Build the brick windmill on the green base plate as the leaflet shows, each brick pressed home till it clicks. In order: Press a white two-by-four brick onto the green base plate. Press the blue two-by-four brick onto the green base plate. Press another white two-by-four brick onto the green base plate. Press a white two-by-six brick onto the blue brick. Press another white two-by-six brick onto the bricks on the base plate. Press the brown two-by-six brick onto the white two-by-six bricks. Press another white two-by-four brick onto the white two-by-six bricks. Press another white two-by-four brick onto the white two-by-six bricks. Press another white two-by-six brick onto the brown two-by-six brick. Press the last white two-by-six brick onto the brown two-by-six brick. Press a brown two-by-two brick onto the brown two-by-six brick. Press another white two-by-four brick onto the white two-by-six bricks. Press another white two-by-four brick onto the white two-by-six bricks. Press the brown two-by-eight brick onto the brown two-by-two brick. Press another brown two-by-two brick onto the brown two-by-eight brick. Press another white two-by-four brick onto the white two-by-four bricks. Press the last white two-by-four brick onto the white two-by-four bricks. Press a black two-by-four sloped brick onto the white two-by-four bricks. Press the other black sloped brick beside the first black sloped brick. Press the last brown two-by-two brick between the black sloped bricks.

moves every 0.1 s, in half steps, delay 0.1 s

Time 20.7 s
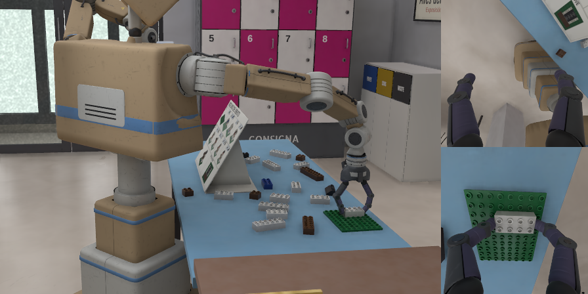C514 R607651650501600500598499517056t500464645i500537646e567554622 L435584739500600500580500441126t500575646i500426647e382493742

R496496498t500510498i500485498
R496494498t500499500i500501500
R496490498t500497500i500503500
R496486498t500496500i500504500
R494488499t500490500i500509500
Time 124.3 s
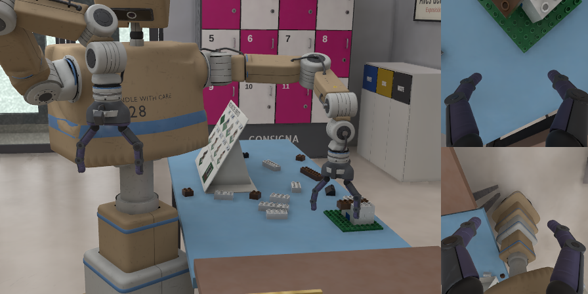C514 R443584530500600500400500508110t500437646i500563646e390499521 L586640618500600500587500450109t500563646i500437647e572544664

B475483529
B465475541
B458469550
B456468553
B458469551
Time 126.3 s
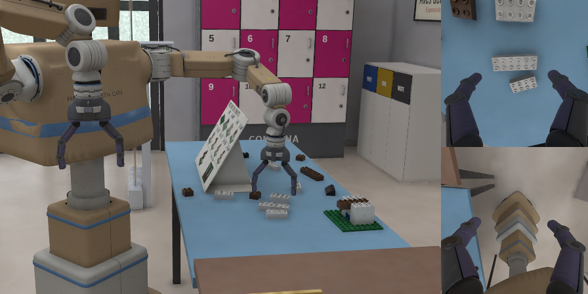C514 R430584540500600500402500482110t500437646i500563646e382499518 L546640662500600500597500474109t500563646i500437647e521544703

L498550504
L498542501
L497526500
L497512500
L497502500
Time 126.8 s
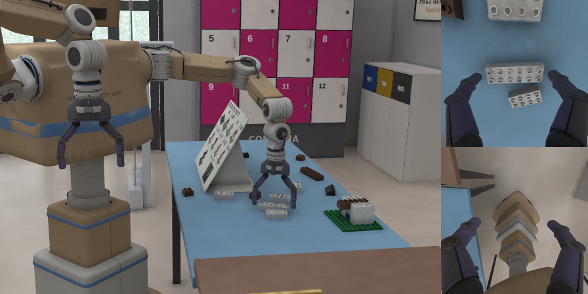C514 R430584540500600500402500482110t500437646i500563646e382499518 L546651663500600500597500474109t500563646i500437647e521550700

hold
hold
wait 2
L497496502
hold
hold
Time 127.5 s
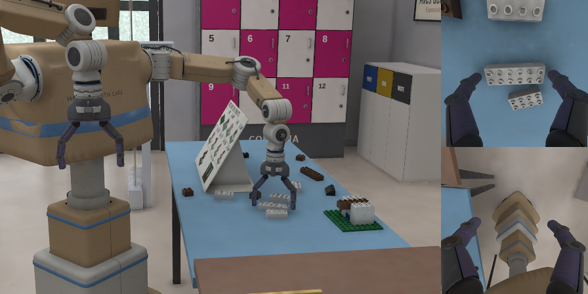C514 R430584541500600500402500482110t500437646i500563646e382499518 L546652663500600500597500474109t500563646i500437647e521551701

hold
Lt500492501i500505500
hold
Lt500494500
Lt500499500i500505500
Li500505500
Lt500499500i500505500
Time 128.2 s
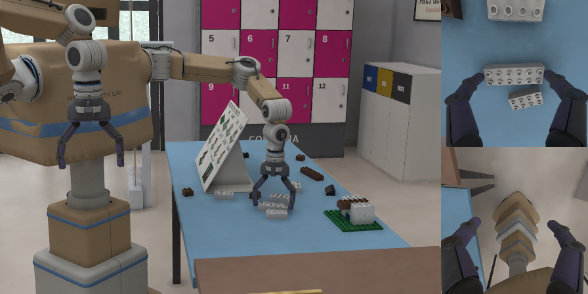C514 R430584540500600500402500482110t500437646i500563646e382499518 L546652663500600500597500474096t500556646i500443647e521551701

Lt500498500i500505500
Lt500497500i500501500
Lt500488500i500520500
Lt500473499i500541495
Lt500462495i500557486
Li500555486
L497492500t500459493i500556484
L497482500
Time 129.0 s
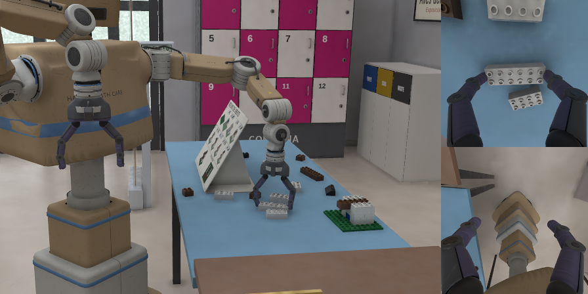C514 R430584540500600500402500482110t500437646i500563646e382499518 L546652663500600500597500474088t500554646i500449647e521551701

L500468503500504500500
L506452508500512500500
L513446515500524500500
L522448524501536502500
L531454529503544500500
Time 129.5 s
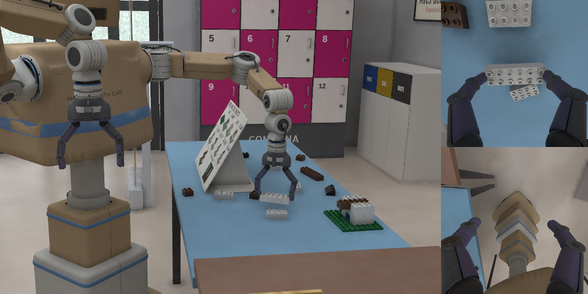C514 R430584540500600500402500482110t500437646i500563646e382499518 L548643665500600499594500465088t500554646i500449647e521546704

L536460533502550499500
L539468536500552500500
L541470539500552500500
L540472538500550500500
L535474534502546499500
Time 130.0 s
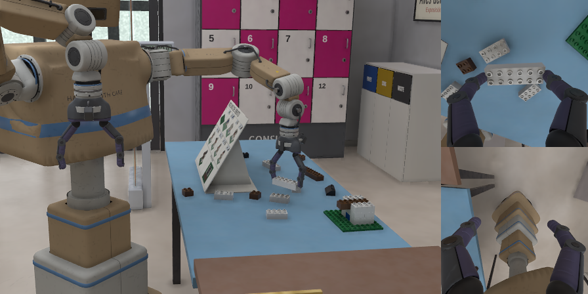C514 R430584541500600500402500482110t500437646i500563646e382499518 L560633675500600500565500424088t500554646i500449647e521539705

L527480527500538497500
L519484519500526497500
L508490511500516500500
hold
L497496500
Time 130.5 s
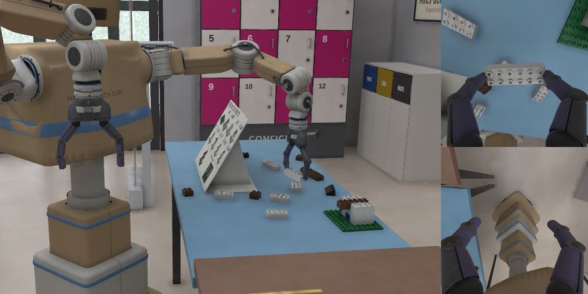C514 R430584541500600500402500482110t500437646i500563646e382499518 L566629681500600500543500410088t500554646i500449647e521538703

hold
hold
B502503496
L497496500 B509512483
B519524466
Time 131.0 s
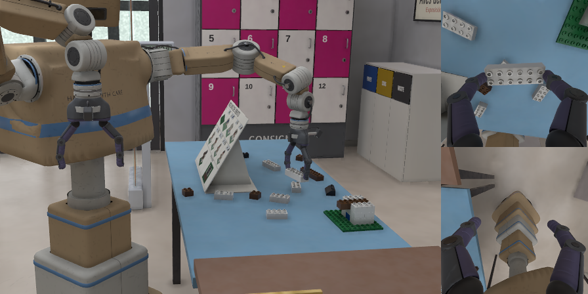C514 R430584541500600500401500484110t500437646i500563646e382499520 L569629678500600500541500409088t500554646i500449647e525538701

B528534452
B533540444
B535541442
B531536447
B524528458
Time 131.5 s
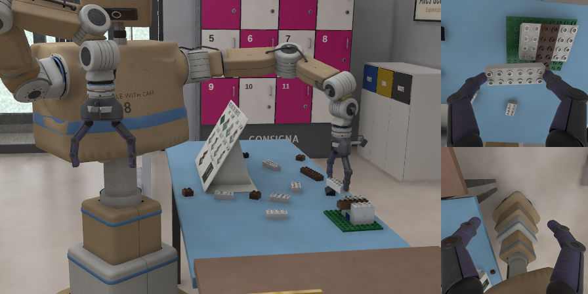C514 R438584542500600500400500504110t500437646i500563646e385499531 L601630649499600500523500403088t500554646i500449647e561538681

B514518474
hold
hold
hold
hold
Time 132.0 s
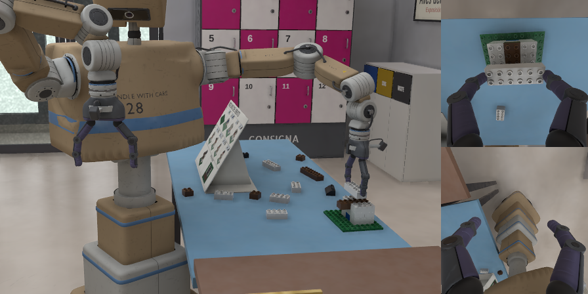C514 R438584542500600500400500508110t500437646i500563646e385499533 L605629642500600500518500402088t500554646i500449647e569538676

hold
hold
hold
hold
hold
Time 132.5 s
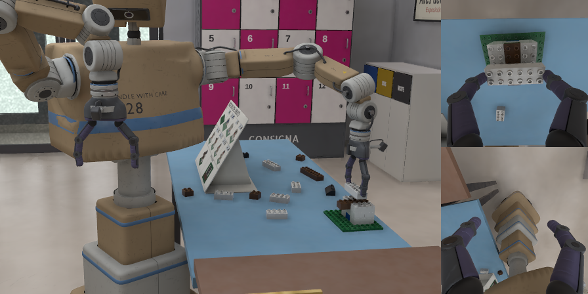C514 R438584542500600500400500508110t500437646i500563646e386499533 L606629642500600500518500402088t500554646i500449647e568538676

hold
L495506504
L492514506
L494516505
L497514502
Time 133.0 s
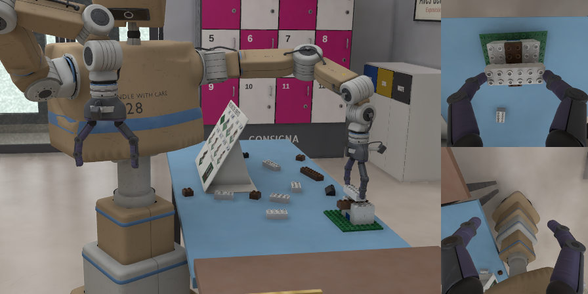C514 R439584542500600500400500508110t500437646i500563646e386499533 L605632643500600500518500402088t500554646i500449647e569539676

L498508501
hold
hold
L496496501
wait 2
L497498502500498500500
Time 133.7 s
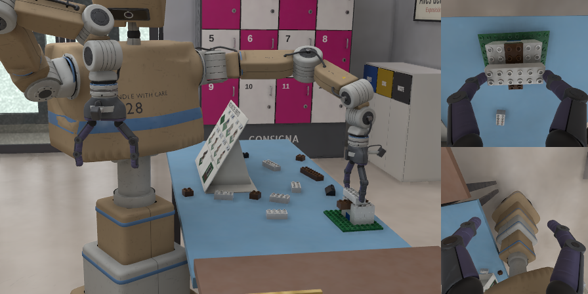C514 R438584542500600500400500508110t500437646i500563646e386499533 L605634643500600500518500402088t500554646i500449647e569540676

hold
L496500501
L497502500
L497506500
L497508500
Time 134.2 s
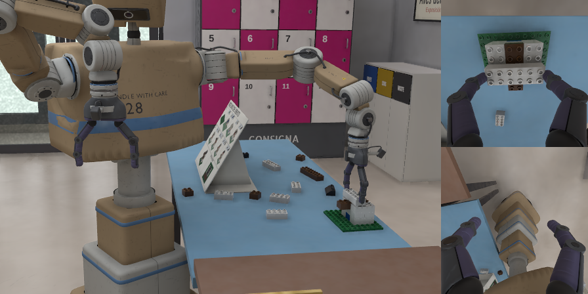C514 R438584542500600500400500508110t500437646i500563646e386499533 L605635643500600500519500402088t500553646i500449647e569541676

L496512501
L497520502e501522492
L497526502
L497526502
hold
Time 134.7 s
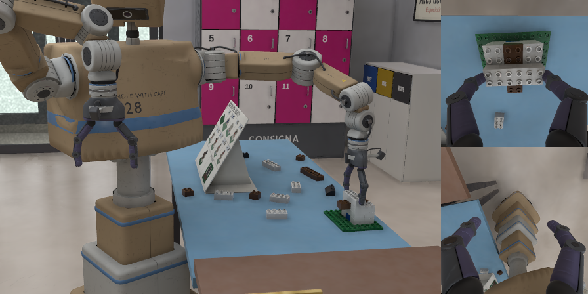C514 R438584542500600500400500508110t500437646i500563646e386499533 L605636642500600499519499402088t500552646i500447646e569543675

hold
L496508505
L496500505
L496498505
hold
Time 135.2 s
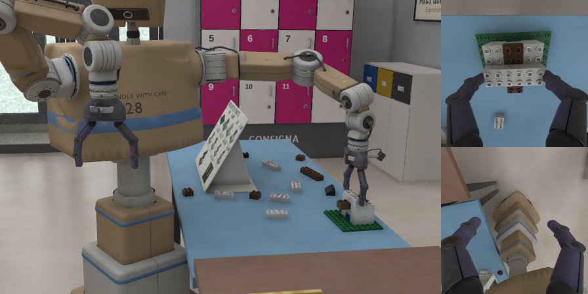C514 R439584542500600500400500508110t500437646i500563646e386499533 L605637642500600500519500402088t500552646i500447646e569543675

hold
L497500502
hold
Lt500471497i500545492
L497496502t500490500i500516500
L497494502t500501500i500499500
L497490502t500503500i500497500
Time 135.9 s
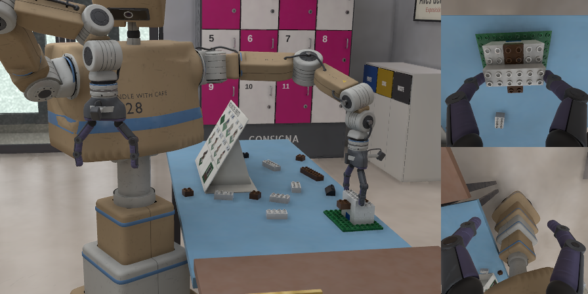C514 R438584542500600500400500508110t500437646i500563646e386499533 L605637643500600500519500402090t500553646i500447646e569543675

L497488500t500504500i500495500
L497486500t500512499i500489500
L496488501t500510500
L496490501t500505500i500496500
L497486500
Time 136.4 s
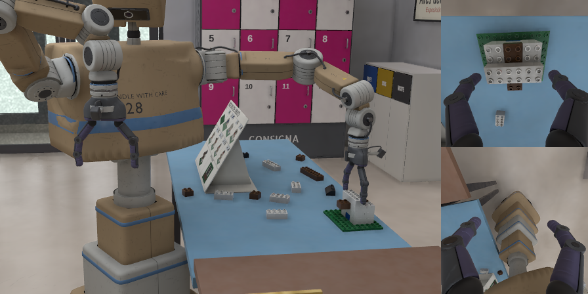C514 R438584542500600500400500508110t500437646i500563646e386499533 L605635643500600500519500402113t500565646i500435646e569542676

L497466500t500498500
L496448501i500501500
L496452501
L497466502
hold
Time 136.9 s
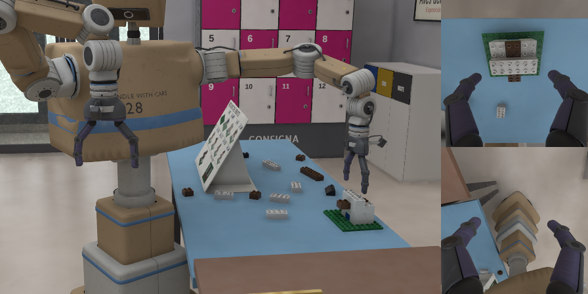C514 R438584542500600500400500508110t500437646i500563646e386499533 L605625643500600500519500402109t500563645i500437646e568537678

L496492501
hold
L497496500
hold
B499500501
B494503508
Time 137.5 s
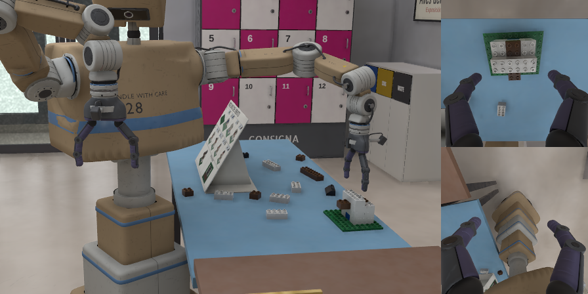C514 R439584542500600500400500508110t500437646i500563646e386499533 L605625643500600500519500402109t500563645i500437646e568537678

B485508520
B474514534
B464519547
B454522558
B449524565
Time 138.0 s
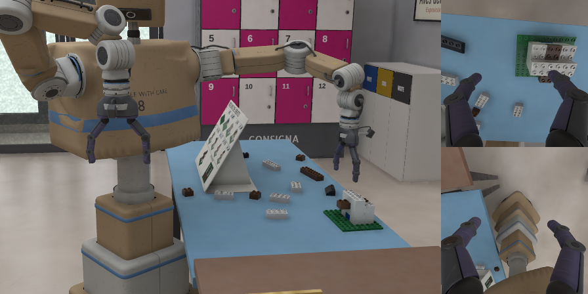C514 R447584557500600500400500496110t500437646i500563646e397499544 L601625677500600500531500405109t500563645i500437646e557537714

B445526571
B443527573
B443527574
B447526569
B452523562
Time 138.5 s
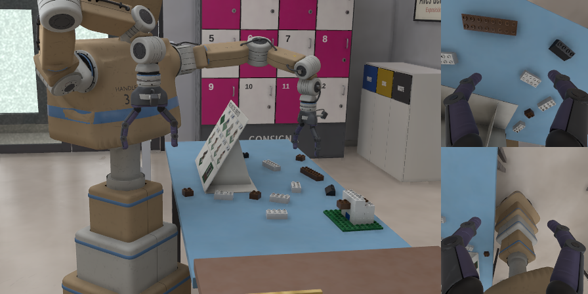C514 R458584595500600500405500470110t500437646i500563646e414499569 L575625751500600499555500416109t500563645i500437646e524537774

B460520551
B471515537
B481510525
hold
hold
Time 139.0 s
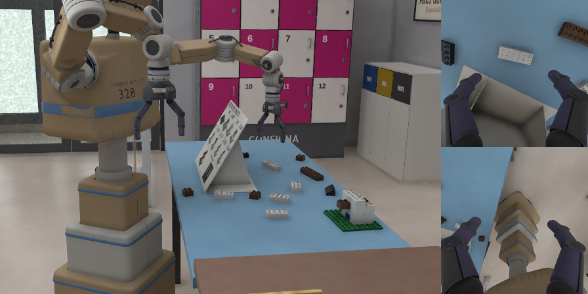C514 R460584616500600500410500456110t500437646i500563646e420500582 L552625788500600499567500425109t500563645i500437646e503537799

hold
hold
hold
hold
hold
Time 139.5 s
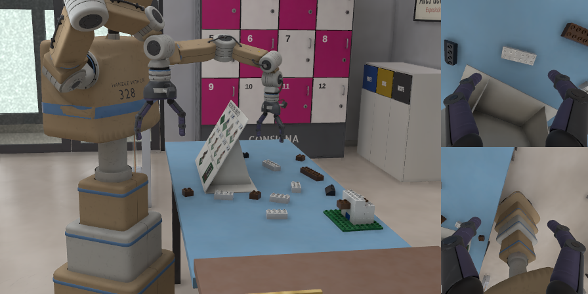C514 R461584616500600500410500456110t500437646i500563646e420499582 L553625788500600500566500425109t500563645i500437646e503537799

hold
hold
hold
L498528497500516500500
L498560494502532499500
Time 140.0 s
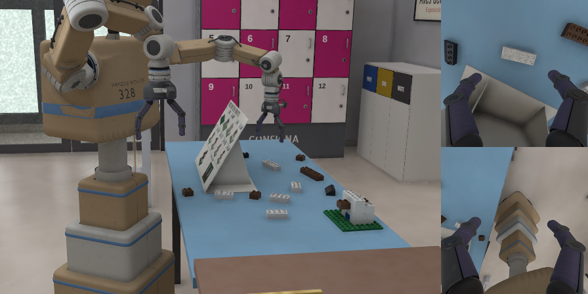C514 R461584616500600500410500456110t500437646i500563646e420499581 L553625787500600500565500424109t500563645i500437646e504538798

L498566494502536499500
L498556494499532498500
L498532497499520498500
hold
hold
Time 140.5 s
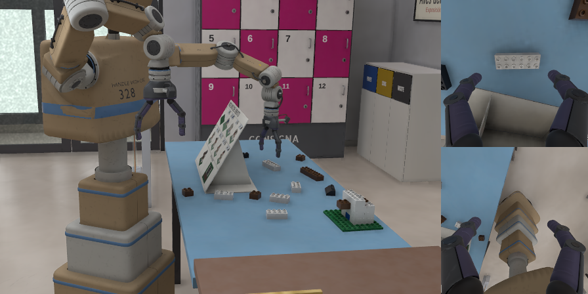C514 R461584616500600500410500456110t500437646i500563646e420499581 L553640786500600500544500410109t500563645i500437646e505544796

hold
L505522494
L513546491500502500500
L508548494
L500540497
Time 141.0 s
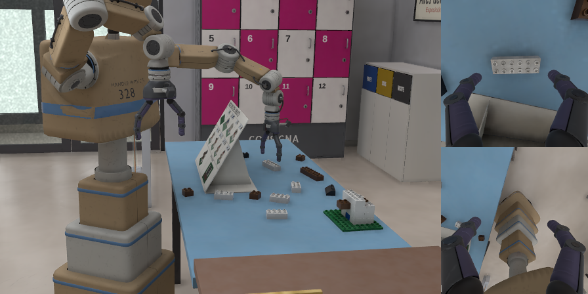C514 R461584616500600500410500456110t500437646i500563646e420499582 L555645785500600500543500410109t500563645i500437646e507548792

L497524500
L497512500
hold
hold
hold
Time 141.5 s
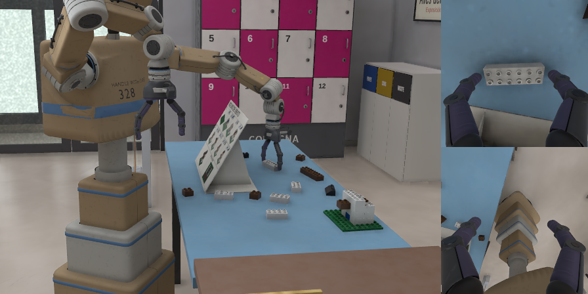C514 R461584616500600500410500456110t500437646i500563646e420499581 L555652785500600500543500410109t500563645i500437646e508553789

Lt500495500i500506500
hold
Li500506500
Lt500498500i500506500
Lt500498500i500506500
Lt500498500i500506500
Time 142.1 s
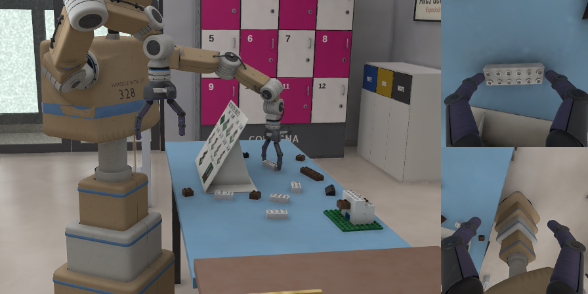C514 R461584616500600500410500456110t500437646i500563646e420499581 L556652785500600500543500410098t500558645i500444646e508552789

Lt500497500i500506500
Lt500495501i500510501
Lt500479501i500531498
Lt500465498i500549490
L497488500t500460495i500554485
L496476501t500458494i500556484
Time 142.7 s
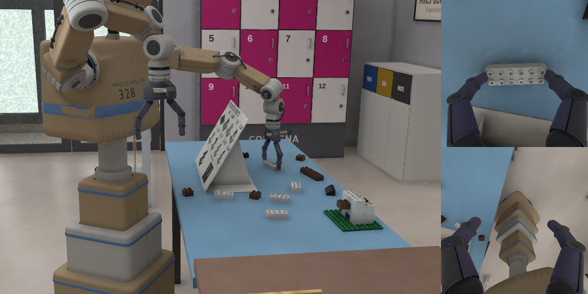C514 R461584616500600500410500456110t500437646i500563646e420499581 L555652785500600500543500410089t500556646i500450646e508552789

L495456506500498500500i500556483
L493434515500492500500
L490424530500486500500
L489422545500478500500
L487430554500474500500
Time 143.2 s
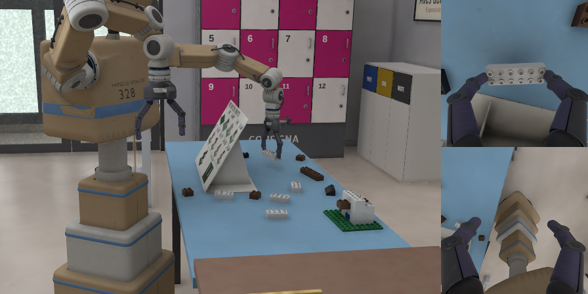C514 R461584616500600500410500456110t500437646i500563646e420499581 L555639789501600500548500412088t500555646i500450646e505544796

L486440555501474502500
L487454544501480502500
L491466531500486500500
L493480517500492500500
L495490506501496502500
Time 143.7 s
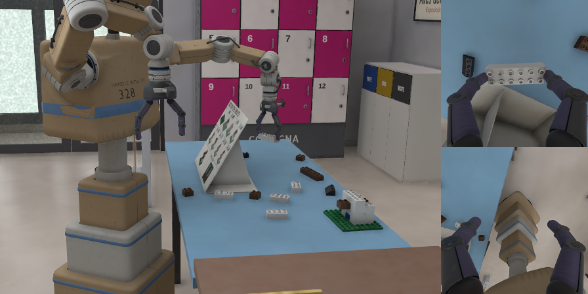C514 R461584616500600500410500456110t500437646i500563646e420499581 L553625802501600499565499424088t500555646i500450646e501538803

hold
hold
hold
B501499498
B506497494
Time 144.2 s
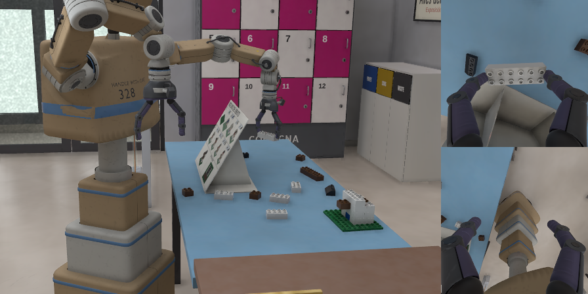C514 R461584616500600500410500456110t500437646i500563646e420499581 L552625803500600500566500425088t500555646i500450646e501538802

B512493487
B518489480
B524485473
B529481467
B533478462
